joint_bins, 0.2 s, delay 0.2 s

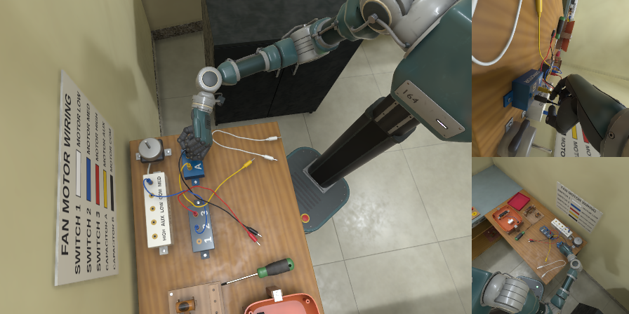R joints -15 26 20 95 93 -55 -145, 479 -321 76, 87 -5 -49, 8 100 4, 4, tips 12 33 104, 18 60 108, 7 45 63, -10 43 56, -22 41 51. Torso joints 824. Base. Camera 578 -34 865, -25 -22 -94, -77 64 6

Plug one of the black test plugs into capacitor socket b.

128 128 128 128 128 128 128 4 129 128 128 128 127 128 127 127 132 128 128 132 128 128 132 128 128 128 128
